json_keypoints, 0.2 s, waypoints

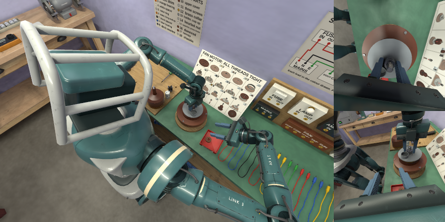R 374 -229 211, -17 85 -50, 98 20 0, 52. L 451 -44 135, 0 0 -100, 98 -17 0, 33. Base. Camera -10 -288 928, 36 37 -85, 67 -74 -3
{"right": {"points": [395.2, -331.5, 271.1, 338.8, -236.7, 211.6, 409.6, -222.3, 211.3]}, "left": {"points": [450.8, -43.3, 255.2, 476.9, -48.3, 135.2, 424.6, -39.1, 135.2]}, "base": [0.0, 0.0, 0.000]}

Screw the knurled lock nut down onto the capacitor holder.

{"right": {"points": [411.2, -321.5, 256.0, 357.6, -223.9, 202.1, 415.9, -210.5, 201.7]}, "left": {"points": [450.9, -43.3, 255.2, 468.2, -52.2, 135.2, 433.4, -35.2, 135.2]}}
